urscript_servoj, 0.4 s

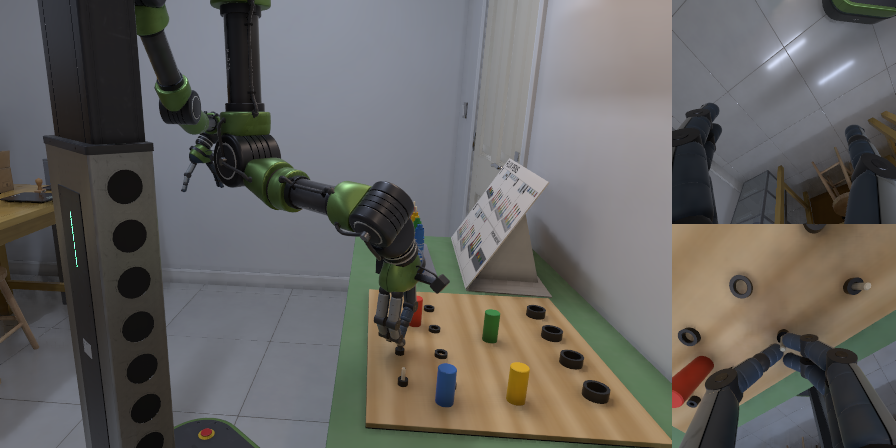R joints 91 -6 95 40 -94 83, 148 -550 43, 0 0 -100, -99 -13 0, 0, tips 0 -9 145, 12 7 147, -12 6 146. L joints 41 32 53 -28 -115 -46, 442 593 98, 0 0 -100, -100 0 0, 126, tips 0 75 145, 12 -74 147, -12 -74 147. Torso joints 765. Base. Camera -451 -983 433, 69 68 -26, 70 -71 2
servoj([1.5826, -0.1084, 1.6619, 0.6925, -1.6479, 1.4509]) # right
rq_move(255) # right
set_thumb([0.000, -0.009, 0.145]) # right
set_index([0.012, 0.007, 0.147]) # right
set_middle([-0.012, 0.006, 0.146]) # right
servoj([0.7114, 0.5638, 0.9179, -0.4800, -2.0015, -0.7977]) # left
rq_move(0) # left
set_thumb([0.000, 0.075, 0.145]) # left
set_index([0.012, -0.074, 0.147]) # left
set_middle([-0.012, -0.074, 0.147]) # left
set_torso([0.765])
set_base([0.000, 0.000, 0.0000])

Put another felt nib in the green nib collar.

servoj([1.5094, -0.1796, 1.8242, 0.7002, -1.6734, 1.5619]) # right
set_thumb([0.000, -0.008, 0.145]) # right
set_index([0.012, 0.004, 0.146]) # right
set_middle([-0.012, 0.005, 0.146]) # right
servoj([0.7117, 0.5650, 0.9153, -0.4797, -2.0003, -0.7973]) # left
set_base([0.000, 0.000, 0.0004])
